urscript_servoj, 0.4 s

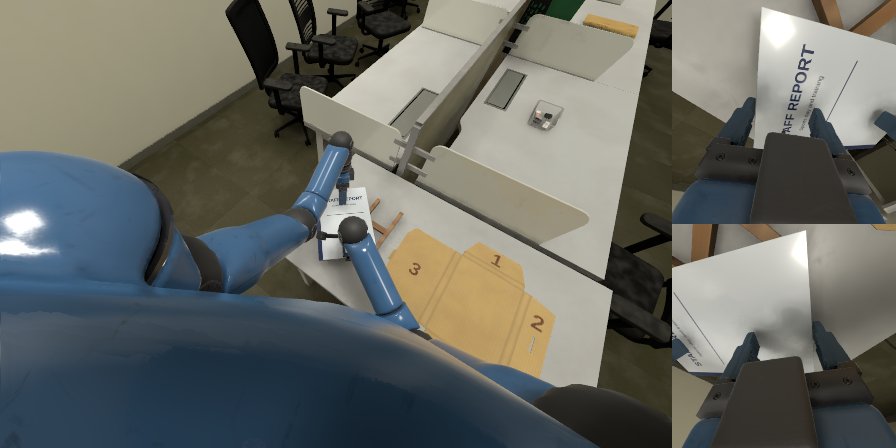R joints -47 7 104 -5 -100 110, 389 86 66, 18 7 -98, -89 -42 -19, 78. L joints -2 34 64 6 -108 -62, 593 180 71, -18 -9 -98, -89 -41 20, 78. Torso joints 652. Base. Camera 92 23 808, 44 16 -88, 34 -94 0
servoj([-0.8150, 0.1198, 1.8066, -0.0832, -1.7461, 1.9270]) # right
rq_move(43) # right
servoj([-0.0297, 0.5899, 1.1152, 0.0968, -1.8798, -1.0823]) # left
rq_move(43) # left
set_torso([0.652])
set_base([0.000, 0.000, 0.0000])

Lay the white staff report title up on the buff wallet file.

servoj([-0.8163, 0.1191, 1.8144, -0.0913, -1.7280, 1.9292]) # right
rq_move(49) # right
servoj([-0.0311, 0.5847, 1.1197, 0.1073, -1.9001, -1.0807]) # left
rq_move(49) # left
set_base([-0.020, -0.056, -0.2266])
